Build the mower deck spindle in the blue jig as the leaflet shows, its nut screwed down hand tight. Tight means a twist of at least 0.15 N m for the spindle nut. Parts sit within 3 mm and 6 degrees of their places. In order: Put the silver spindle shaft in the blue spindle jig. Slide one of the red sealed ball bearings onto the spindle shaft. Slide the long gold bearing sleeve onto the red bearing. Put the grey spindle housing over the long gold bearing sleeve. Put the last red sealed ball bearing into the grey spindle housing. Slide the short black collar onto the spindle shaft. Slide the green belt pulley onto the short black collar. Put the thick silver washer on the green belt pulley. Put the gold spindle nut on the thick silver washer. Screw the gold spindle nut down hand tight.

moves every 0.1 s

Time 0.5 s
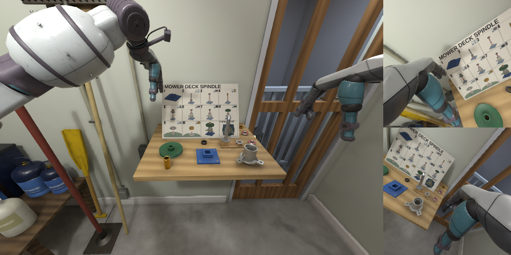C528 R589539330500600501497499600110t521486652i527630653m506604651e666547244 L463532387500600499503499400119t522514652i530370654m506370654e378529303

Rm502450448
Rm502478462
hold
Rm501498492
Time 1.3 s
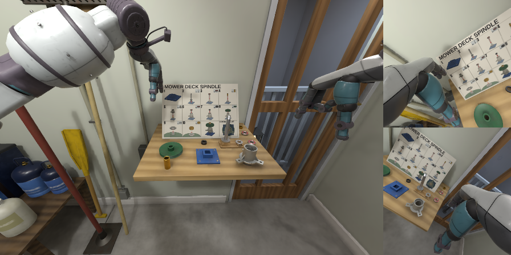C528 R587539332500600501494499600075t522491653i521617656m508555593e666548247 L463532387500600499503499400119t522514652i530370654m506370654e378529304

R476505527501491500500t500511501i500493499
R467507535501488500500t500510500i500493499
R462508540501486500500t500511500i500492500
R461508542501486501500t500511500i500490496
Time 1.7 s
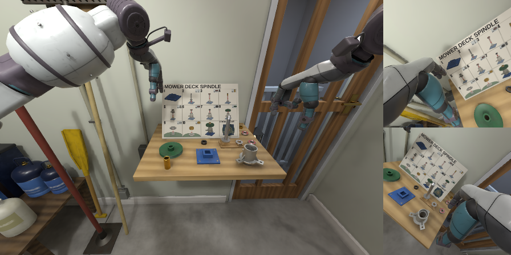C528 R574542347500600501477499597056t522505653i522608655m508555593e658554264 L463532387500600499503499400119t522514652i530370654m506370654e378529303

R461508542502486501500t500510499i501489491
R461508541502485501500t500510493i502490485
R460507541502485501500t502511486i503491484
R461508542502485500500t502510483i502491490
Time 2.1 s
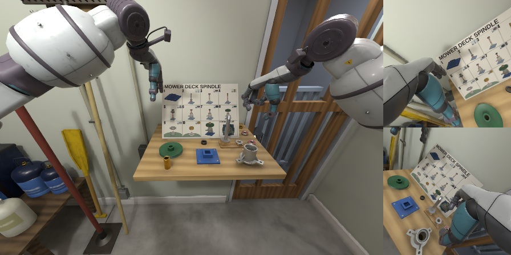C528 R558545364498600502457497590034t523519644i524593637m508555593e645559283 L463532387500600499503499400119t522514652i530370654m506370654e378529304

R461509542503486500500t502506487i502491496
R464510539502487501500t500506492i500497499
R468510534502488501500t500508497i500496500
R477511525502491501500t500505500i500499499
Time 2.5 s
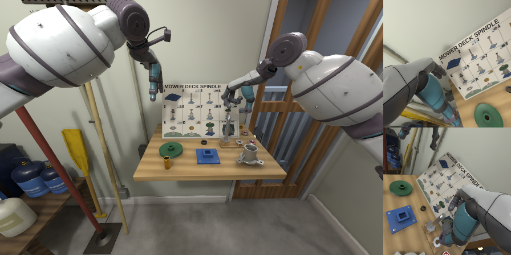C528 R544549379497600503441496581023t524528634i525587635m508555593e632562296 L463532387500600499503499400119t522514652i530370654m506370654e378529303

R486511515502495501500t500502502i501494498m500499498
R495509507501498501500t500496500i500498500m500499500
R499504502501499500500t500499499
Rt500503498m500500501
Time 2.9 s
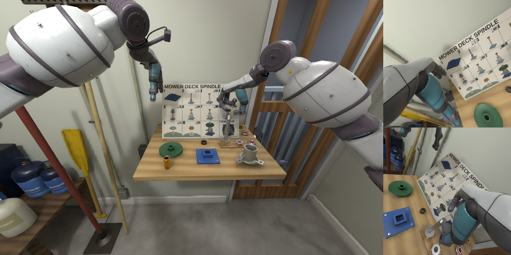C528 R541552382497600504438495579022t524526634i525584635m508554593e629564299 L463532387500600499503499400119t522514652i530370654m506370654e378529304

Rt500505499
Ri500499500
R501503500t501506498i501493497m500500498
R501507500t500502500i500499500m500501500
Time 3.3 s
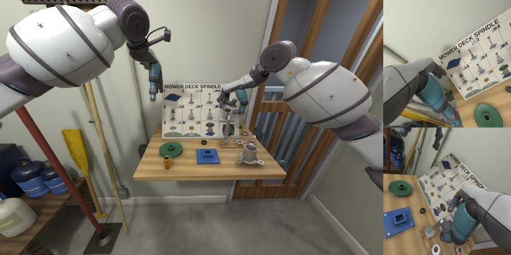C528 R541552382497600505438494579014t524533632i526580634m508554592e629564298 L463532387500600499503499400119t522514652i530370654m506370654e378529303

R501513500t500504499i500497499m500500499
R500518500t500499501i499504501m500500501
R500519501
R501515500
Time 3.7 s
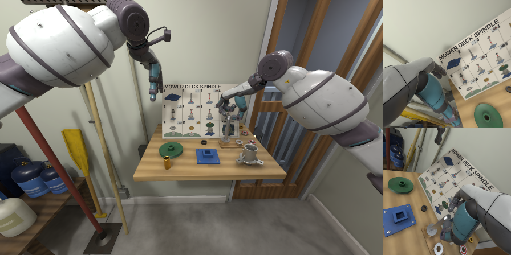C528 R541559382497600504439495579015t524534633i526583635m508554592e630567297 L463532387500600499503499400119t522514652i530370654m506370654e378529303

R501510500
hold
hold
hold
Rt500504500i500497500
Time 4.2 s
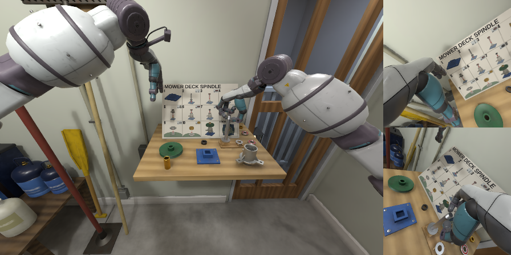C528 R542561382497600505438494579015t524533633i526584635m508554593e631568296 L463532387500600499503499400119t522514652i530370654m506370654e378529303

Rt500505500i501496500
Ri501496500
Ri501496500
Ri500496500
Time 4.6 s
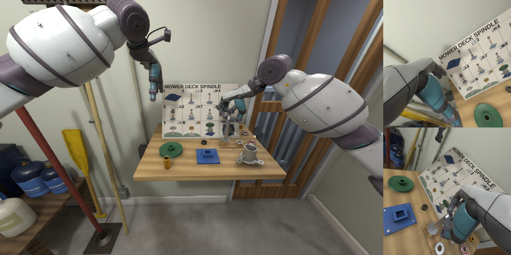C528 R542561382497600505438494579008t524538633i527579635m508554593e631568296 L463532387500600499503499400119t522514652i530370654m506370654e378529304

Rt500501500i500496500
Rt500502500i500496500
Rt500503500i501496500
Rt500503500i501496500
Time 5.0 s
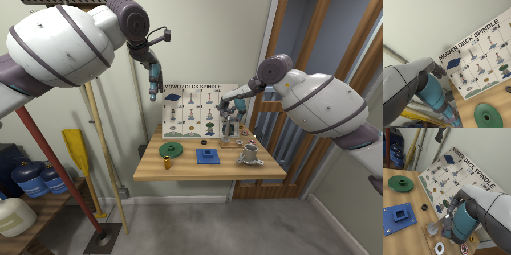C528 R542561382497600505438494579004t524540633i527574635m508554593e631568296 L463532387500600499503499400119t522514652i530370654m506370654e378529304

Rt500499500i500496501
Rt500499500i499500500
Rt500505497i500496497m500500498
Rt501512495i502492495m500499496
Rt501514494i502489494
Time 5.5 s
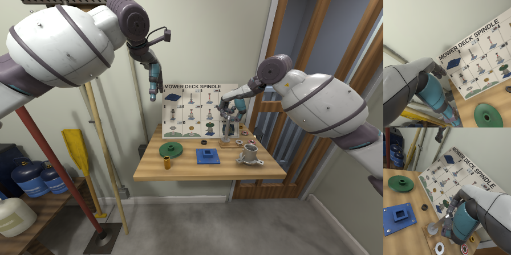C528 R542561382497600504438495579002t524541633i527572635m508554592e631568296 L463532387500600499503499400119t522514652i530370654m506370654e378529304

Rm500500496
Rt502514494i502488494m500500496
Rm500500496
Ri503487494m500500496
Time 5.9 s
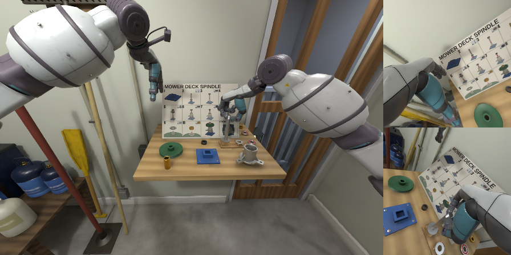C528 R542561382497600505438494579001t524542633i527572635m508554586e631568296 L463532387500600499503499400119t522514652i530370654m506370654e378529304

Rm500500496
R500497500
R500493500i501487493m500500497
R499486500
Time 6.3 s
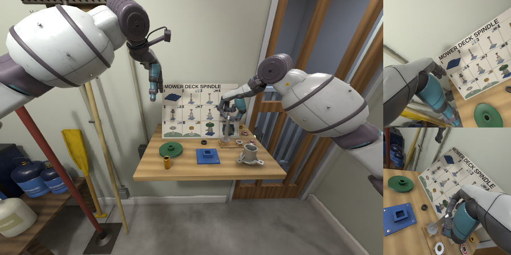C528 R542560382497600504439495579001t525542633i529572636m509554582e631568296 L463532387500600499503499400119t522514652i530370654m506370654e378529303

R499477499m500501498
R495476495
R489478489m500502498
R479485481
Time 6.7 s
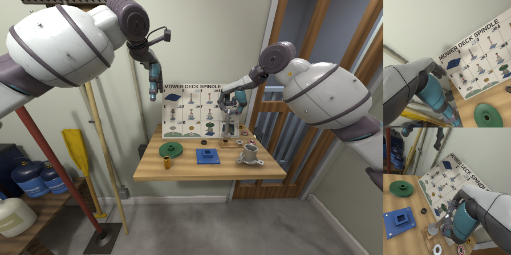C528 R540552381497600505439494579002t524542633i527572636m509555579e629564298 L463532387500600499503499400119t522514652i530370654m506370654e378529303

R470491474
R464497469
R462500466
R466503469
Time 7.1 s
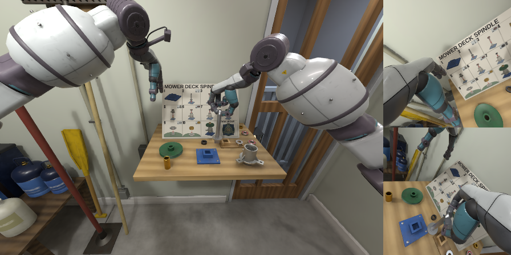C528 R528550371497600505439494579002t524542633i527572636m508556578e626563301 L463532387500600499503499400119t522514652i530370654m506370654e378529303

R472504474
R481505483
R489505490
R496504496
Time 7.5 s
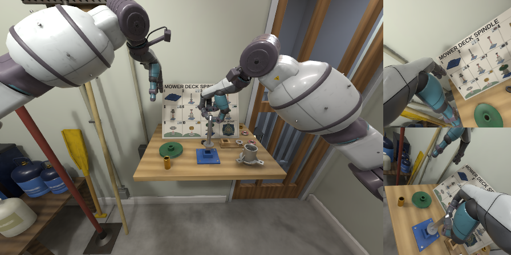C528 R517553361497600505439494579002t524542633i527572636m508556578e623564303 L463532387500600499503499400119t522514652i530370654m506370654e378529303

R499502498
hold
hold
hold
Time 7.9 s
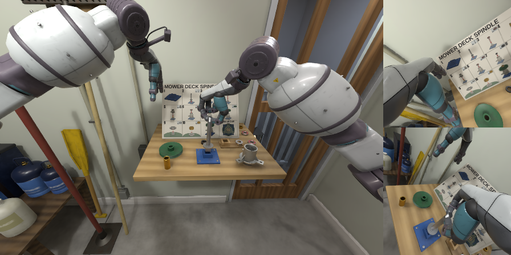C528 R517553360497600505438494579002t524542633i527572636m508556578e623564303 L463532387500600499503499400119t522514652i530370654m506370654e378529303

R499499501500497500500
R499500501500494500500
R499500500
hold
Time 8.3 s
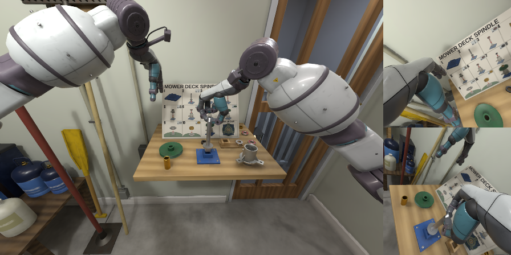C528 R517554361497600504434494575002t524542633i527572636m508556578e623565303 L463532387500600499503499400119t522514652i530370654m506370654e378529303

hold
R500501500
R500504500
R501506500
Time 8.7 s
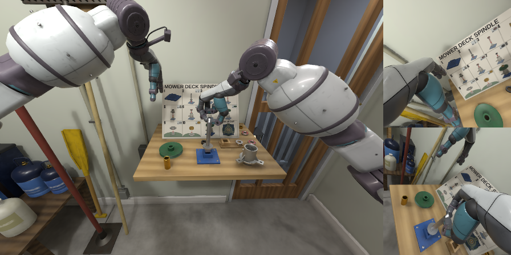C528 R517555361497600504434494575002t524542633i527572636m508556578e623565303 L463532387500600499503499400119t522514652i530370654m506370654e378529303

R501506500
R500506500
R500505499
hold
